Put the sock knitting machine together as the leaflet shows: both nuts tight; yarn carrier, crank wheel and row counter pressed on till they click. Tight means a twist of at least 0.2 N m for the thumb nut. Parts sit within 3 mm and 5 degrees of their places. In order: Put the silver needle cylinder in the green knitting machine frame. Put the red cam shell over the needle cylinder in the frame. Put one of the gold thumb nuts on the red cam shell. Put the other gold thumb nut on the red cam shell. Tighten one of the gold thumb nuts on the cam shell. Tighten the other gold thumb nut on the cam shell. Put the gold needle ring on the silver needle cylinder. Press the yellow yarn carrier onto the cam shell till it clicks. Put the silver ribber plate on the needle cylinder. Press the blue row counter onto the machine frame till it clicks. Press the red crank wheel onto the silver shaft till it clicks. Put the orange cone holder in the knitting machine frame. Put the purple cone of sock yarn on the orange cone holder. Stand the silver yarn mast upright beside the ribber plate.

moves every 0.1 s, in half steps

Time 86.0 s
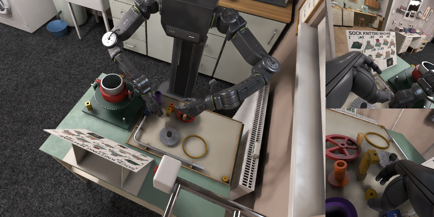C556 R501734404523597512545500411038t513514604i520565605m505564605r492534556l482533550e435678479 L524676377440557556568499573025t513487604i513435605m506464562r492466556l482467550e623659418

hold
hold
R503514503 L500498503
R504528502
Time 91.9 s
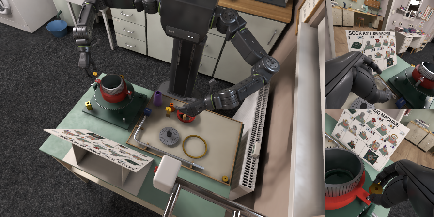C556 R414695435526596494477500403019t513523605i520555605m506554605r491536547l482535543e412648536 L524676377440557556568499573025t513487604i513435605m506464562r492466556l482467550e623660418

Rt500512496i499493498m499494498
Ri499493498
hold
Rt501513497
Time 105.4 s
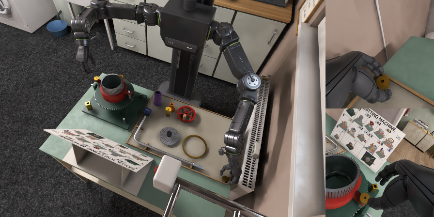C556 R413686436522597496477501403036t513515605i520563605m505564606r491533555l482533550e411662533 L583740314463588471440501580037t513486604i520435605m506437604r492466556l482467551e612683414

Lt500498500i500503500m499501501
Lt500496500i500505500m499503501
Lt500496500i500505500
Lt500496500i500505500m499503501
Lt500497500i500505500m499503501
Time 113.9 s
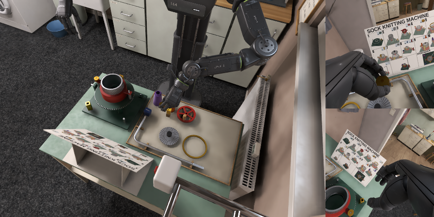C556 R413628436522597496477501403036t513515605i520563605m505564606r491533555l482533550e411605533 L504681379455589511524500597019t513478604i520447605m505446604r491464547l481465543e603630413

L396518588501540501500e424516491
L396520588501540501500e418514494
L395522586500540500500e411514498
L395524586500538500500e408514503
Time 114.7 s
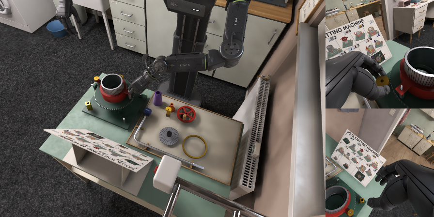C556 R413628436522597496477501403036t513515605i520563605m505564606r491533555l482533550e411605533 L468690408465589530564500577019t513478604i520447605m505445605r491464547l481465543e573635413

L450542546
L468542530
L485530516
hold
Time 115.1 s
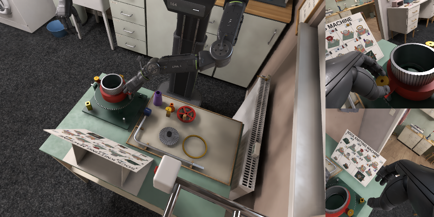C556 R413628436522597496477501403036t513515605i520563605m505564606r491533555l482533550e411605533 L460698415466588532568500573019t513478604i520447605m505445605r491464547l481465543e565639417

Lt501486496i499507498m500507497
Lt501489497i499506498m500506497
Lm500506498
hold
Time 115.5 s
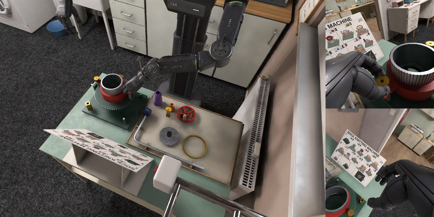C556 R413628436522597496477501403036t513515605i520563605m505564606r491533555l482533550e411605533 L460698415466588532568500573019t513478604i520447605m505445604r491464547l481465543e565640418

Lt501488497
L506500500
hold
L506498500
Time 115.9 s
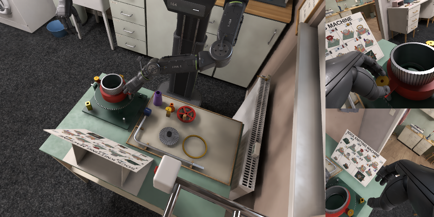C556 R413628436522597496477501403036t513515605i520563605m505564606r491533555l482533550e411605533 L460698415466588532568500573019t513478604i520447605m505445605r491464547l481465543e565640418

hold
hold
hold
L504498502499500499500
L503500503497500497500
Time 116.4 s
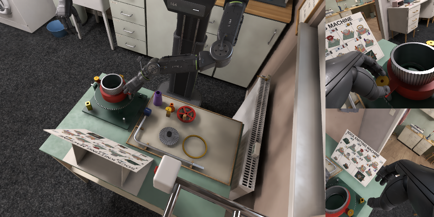C556 R413628436522597496477501403036t513515605i520563605m505564606r491533555l482533550e411605533 L461698415466589531568500573019t513478604i520447605m505445605r491464547l481465543e565640418

L503502506495500494500
L501504507493500493500
L501506507493500493500
L500506506
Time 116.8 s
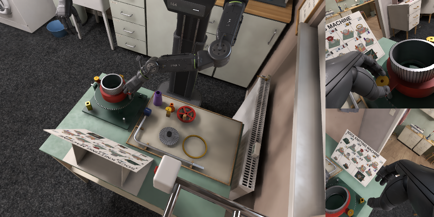C556 R413628436522597496477501403036t513515605i520563605m505564606r491533555l482533550e411605533 L461699416470591528568500573019t513478604i520447605m505445605r491464547l481465543e564639418

L501506504
L503506503
L504506502
L501508501
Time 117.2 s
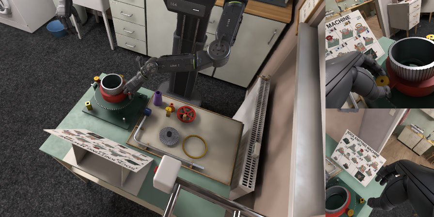C556 R413628436522597496477501403036t513515605i520563605m505564606r491533555l482533550e411605533 L460700416470591528568500573019t513478604i520447605m505445605r491464547l481465543e563640418

L501510501
L501512501
L504508502
L504506502
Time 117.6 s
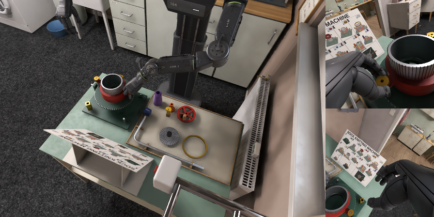C556 R413628436522597496477501403036t513515605i520563605m505564606r491533555l482533550e411605533 L460702416470591528568500573019t513478604i520447605m505445605r491464547l481465543e563641419

L504506502
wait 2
Lt501487497m500507497
Lt501485496i499508498m500508496
Lt502483495m500509496
Lt501487496i499507498m500507497
Lt500495499i499503499m500503499
Lt500501500i500499500m499500500
Lt500502500i500499500m500499500
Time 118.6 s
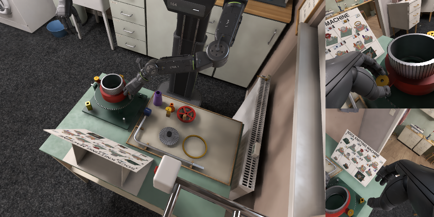C556 R413628436522597496477501403036t513515605i520563605m505564606r491533555l482533550e411605533 L460703416470591528568500573022t513479604i520445606m505444605r491464547l481465543e563642420

Lt500502500i500498500m500498500
Lt500502500i500498500m500498500
Lt500505500i500494500m500495500r500500501l500500501
Lt500505500i500493500m500494500l500502502
Lr500502505l501503503
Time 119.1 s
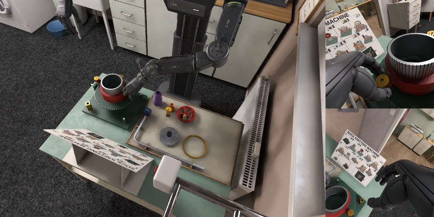C556 R413628436522597496477501403036t513515605i520563605m505564606r491533555l482533550e411605533 L461703416470591528568500573033t513484604i520438606m505438605r491465548l481466544e563642420

Lr500501503l500501503
Ll501500502
Lr500500502
Ll500500501
Ll500500501
L503496500r500500502l500500501
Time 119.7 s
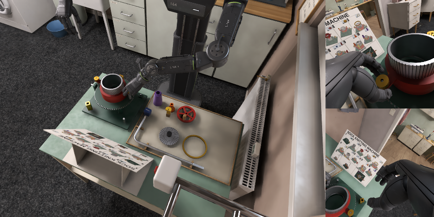C556 R413628436522597496477501403036t513515605i520563605m505564606r491533555l482533550e411605533 L460703416470591528568500573036t513485604i520437606m506436605r491466553l482467547e563642420

L503478500l500500501
L504458499r500500502l500500501
L506440497l500500501e508464479
L510434496l501500501
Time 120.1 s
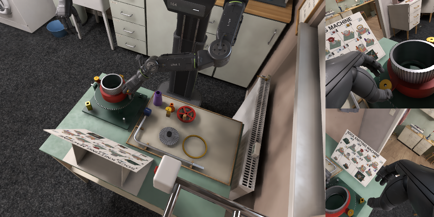C556 R413628436522597496477501403036t513515605i520563605m505564606r491533555l482533550e411605533 L461696415470591528568500573036t513485604i520437606m506436605r491466555l481467549e564639418

L509450498
L507472499l501500501
L503490500500502500500
hold
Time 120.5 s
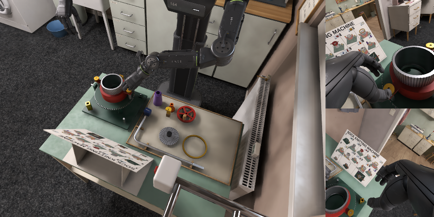C556 R413628436522597496477501403036t513515605i520563605m505564606r491533555l482533550e411605533 L461692415470591528568500573036t513485604i520437606m506436605r491466555l482467550e565635415

hold
hold
Lt510496501i500492500m500497501r500500501
Lt532480496i501474497m500484503r500501513l500501503
Lt543462483i502458488m499464500r498484537l498496522
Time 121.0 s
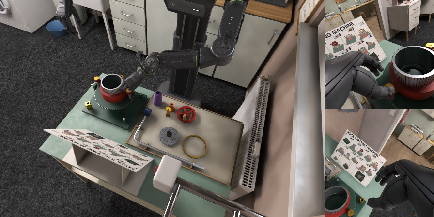C556 R413628436522597496477501403036t513515605i520563605m505564606r491533555l482533550e411605533 L461692415470591528568500573037t519483605i520432606m506434605r491466556l482467550e565635415

Lt533448469i502456479m498450488r494442541l491471537
Lt504446462i501470480m498455480r494416514l485439524
Lt490463472m499476486l486439502
Lt490483487i500495495
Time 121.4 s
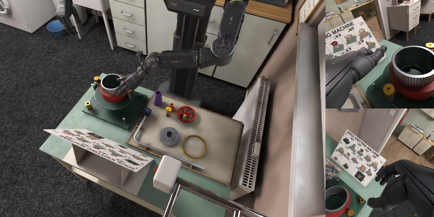C556 R413628436522597496477501403036t513515605i520563605m505564606r491533555l482533550e411605533 L461692415470591528568500573030t558424571i522383586m504379593r485398597l472424588e565635415

Lt495497499i498506506m500504503r500494495
Lt498510507i493530521m499533515r501516510l500502501
Lt491523511i492557524m500572503r503555512l503527511
Lt481533507i495563514m501577472r506578484l510558499
